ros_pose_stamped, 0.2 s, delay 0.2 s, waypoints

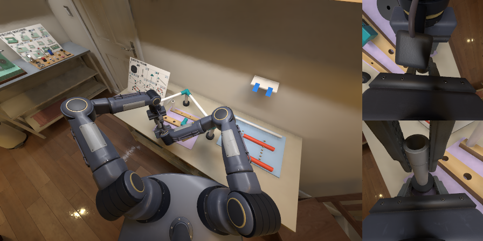R 499 212 28, 65 42 -64, 55 -84 0, 55. L 503 214 100, 0 1 -100, -48 88 1, 26. Base. Camera 46 10 775, 58 6 -81, 11 -99 0
right_pose: {position: {x: 0.4987, y: 0.2121, z: 0.0282}, orientation: {x: -0.867, y: -0.257, z: -0.409, w: 0.123}}
right_gripper: {position: 0.0551}
left_pose: {position: {x: 0.5026, y: 0.2139, z: 0.1001}, orientation: {x: 0.247, y: -0.969, z: -0.003, w: 0.001}}
left_gripper: {position: 0.0260}
base: {forward: 0.0000, left: 0.0000, turn_left: 0.000}

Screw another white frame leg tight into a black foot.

right_pose: {position: {x: 0.4986, y: 0.2117, z: 0.0281}, orientation: {x: -0.871, y: -0.255, z: -0.403, w: 0.120}}
right_gripper: {position: 0.0453}
left_pose: {position: {x: 0.5029, y: 0.2138, z: 0.1010}, orientation: {x: -0.128, y: -0.992, z: 0.000, w: 0.002}}
left_gripper: {position: 0.0380}
